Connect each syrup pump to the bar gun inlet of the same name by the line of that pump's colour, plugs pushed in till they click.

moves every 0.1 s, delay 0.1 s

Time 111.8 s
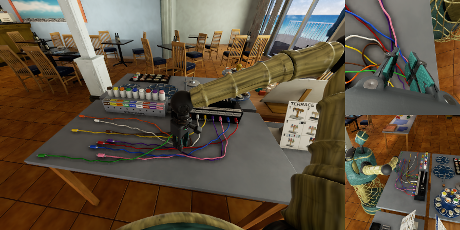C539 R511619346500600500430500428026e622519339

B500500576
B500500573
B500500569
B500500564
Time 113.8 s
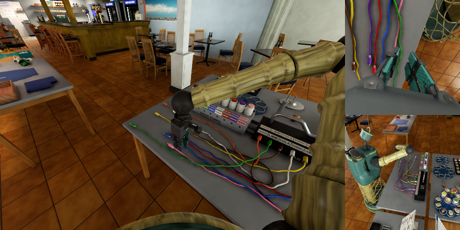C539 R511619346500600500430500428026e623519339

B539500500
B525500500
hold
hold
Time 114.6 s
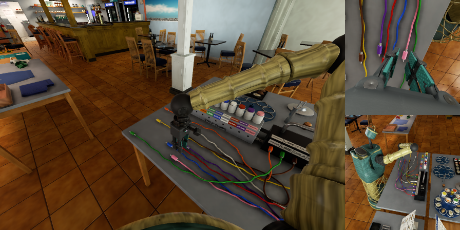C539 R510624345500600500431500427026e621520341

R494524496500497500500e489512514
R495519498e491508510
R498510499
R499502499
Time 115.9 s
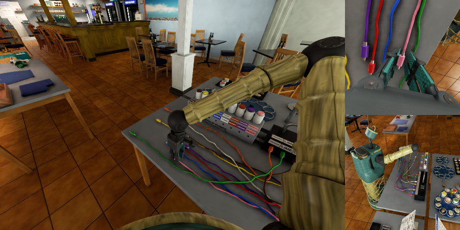C539 R507640344499600500435499424023e613526349

R500512500e498508505
R500509500
R499505500
R499502499
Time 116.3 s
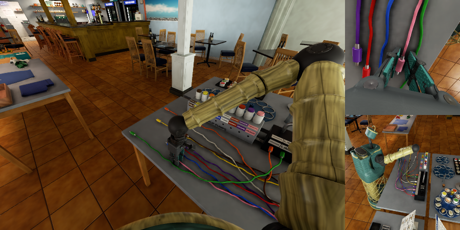C539 R507646343499600499435499424023e612530352

R500502500500500500478
hold
hold
R499501499
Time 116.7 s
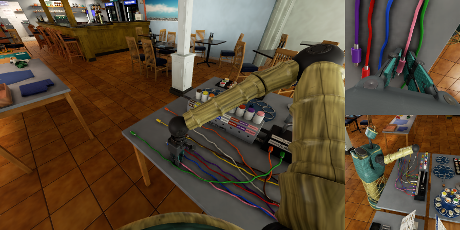C539 R507647343498600499435498424016e612531352

hold
hold
R503488500499501500500
R507475501499503500500
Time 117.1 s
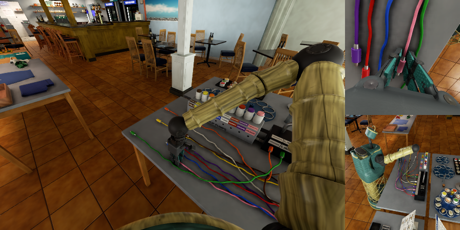C539 R507646343499600499435499424016e613530351

R515468502500509499500e525489479
R523469504500515499500
R530473506500518499500
R534477506500519499500
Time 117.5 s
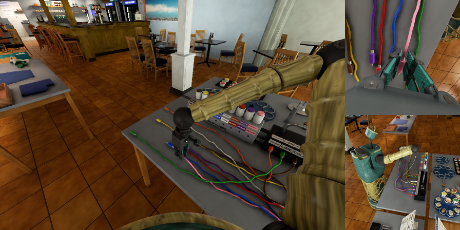C539 R513634344498600500425498433016e623526343

R536482506500520499500e541507469
R538487507500520499500e540514469
R539492508500519499500e539516468
R540494508500519499500e538519467
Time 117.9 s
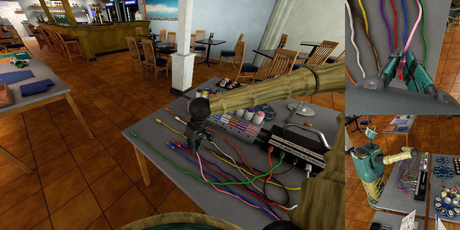C539 R529626347498600500409498458016e641529328

R540496507500519499500e536522467
R541498507500519499500e533527467
R541499508500519498500e532531468
R541500508500519498500e531532467
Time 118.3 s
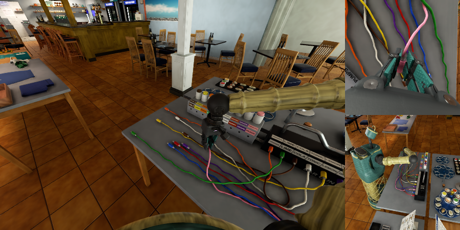C539 R547624350498600500401498486016e658539313

R541500507500519499500
R541500507500519499500
R541501508500519499500
R541502508500519498500
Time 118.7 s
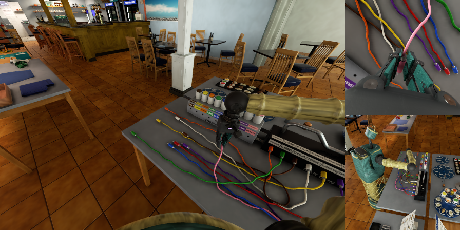C539 R565624354498600500401498515016e671556297

R541502508500520498500
R541503507500520498500
R540506507500519499500
R539510508500519499500
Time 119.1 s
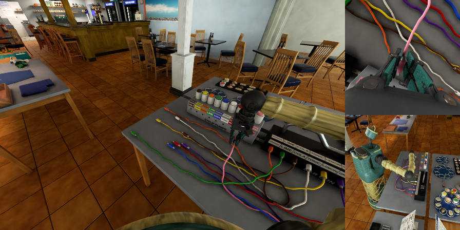C539 R582625357499600500410499543016e678577284

R536516510500518498500
R532520511500516498500
R525521512500509499500
R517519511500503499500
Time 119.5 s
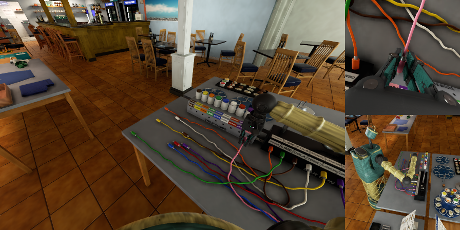C539 R598632361499600500424500566016e680593274

R508511507
R502503503
hold
hold
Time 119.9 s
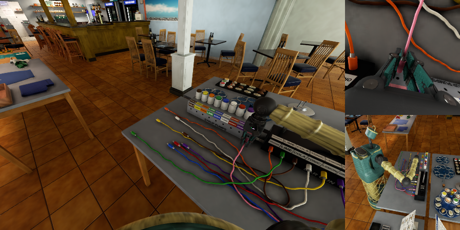C539 R603637364500600500426500568016e680595273

R499500500
R498500502
R499500503
R501500503
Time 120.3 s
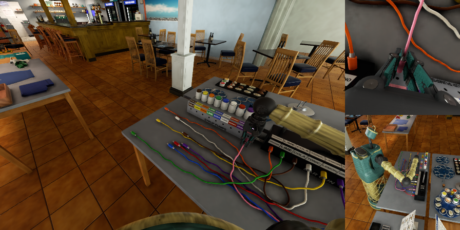C539 R603637364500600500426500567016e680594274

R503500503
R503499504
R502499504
R503499504
